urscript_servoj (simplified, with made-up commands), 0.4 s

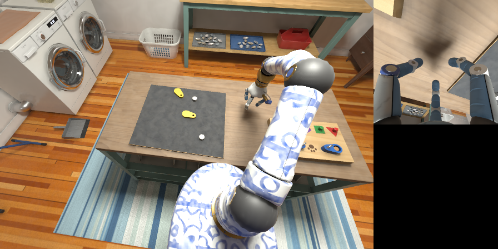R joints 21 52 13 78 -12 51 -91, 607 -125 81, 1 0 -100, 8 100 1, 60, tips 0 -38 146, 33 19 147, -33 19 147. Torso joints 544. Base. Camera 8 159 778, 52 6 -85, 12 -99 0
servoj([0.3621, 0.9123, 0.2209, 1.3562, -0.2169, 0.8906, -1.5826])
rq_move(148)
set_thumb([0.000, -0.038, 0.146])
set_index([0.033, 0.019, 0.147])
set_middle([-0.033, 0.019, 0.147])
set_torso([0.544])
set_base([0.000, 0.000, 0.0000])

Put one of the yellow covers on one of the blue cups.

servoj([0.1911, 1.0068, 0.2425, 1.1931, -0.2428, 0.9591, -1.5198])
set_thumb([0.000, -0.037, 0.146])
